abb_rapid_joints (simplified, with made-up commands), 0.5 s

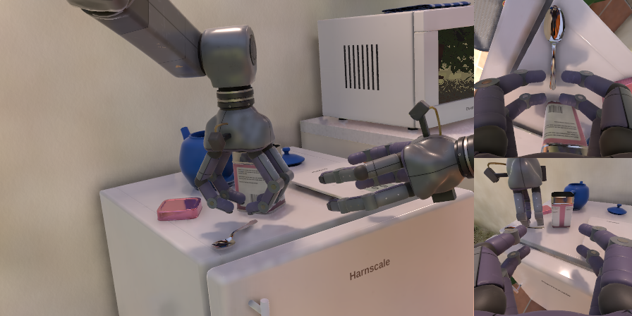R joints 76 57 -131 131 -45 -61 -153, 523 -14 926, 87 43 -26, 44 -90 0, 92, tips 22 -56 176, 22 56 176, -22 56 176, -22 -56 176. L joints 101 36 -118 84 -78 69 77, 634 115 879, 0 0 -100, 83 56 0, 23, tips 22 21 155, 22 -21 155, -22 -20 155, -22 21 155. Torso joints 632. Camera -113 542 1178, 85 -47 -23, -51 -86 -9
T_ROB_R: MoveAbsJ [76.2,56.6,-130.8,131.1,-44.9,-60.6,-153.4], v10, fine, tool0;
T_ROB_R: g_MoveTo 92.4;
T_ROB_R: Set_thumb [22.0,-55.8,175.7];
T_ROB_R: Set_index [22.1,55.8,176.1];
T_ROB_R: Set_middle [-22.1,56.3,176.0];
T_ROB_R: Set_ring [-22.1,-56.3,175.9];
T_ROB_L: MoveAbsJ [101.2,35.9,-118.5,83.8,-77.9,69.3,77.2], v10, fine, tool0;
T_ROB_L: g_MoveTo 22.9;
T_ROB_L: Set_thumb [22.3,21.4,155.4];
T_ROB_L: Set_index [22.1,-20.7,155.4];
T_ROB_L: Set_middle [-22.1,-20.5,155.2];
T_ROB_L: Set_ring [-22.1,20.5,155.4];
Set_torso [632.3];

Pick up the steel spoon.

T_ROB_R: MoveAbsJ [76.2,56.6,-130.9,131.1,-44.8,-60.7,-153.5], v10, fine, tool0;
T_ROB_R: g_MoveTo 92.1;
T_ROB_R: Set_thumb [22.1,-55.6,175.8];
T_ROB_R: Set_index [22.1,55.3,176.1];
T_ROB_R: Set_middle [-22.1,56.6,176.2];
T_ROB_R: Set_ring [-22.1,-55.9,175.9];
T_ROB_L: MoveAbsJ [98.3,34.5,-118.9,81.8,-78.9,67.1,77.1], v80, fine, tool0;
T_ROB_L: g_MoveTo 24.1;
T_ROB_L: Set_thumb [22.3,21.7,155.5];
T_ROB_L: Set_index [22.1,-22.1,155.6];
T_ROB_L: Set_middle [-22.1,-21.5,155.5];
T_ROB_L: Set_ring [-22.1,21.9,155.5];
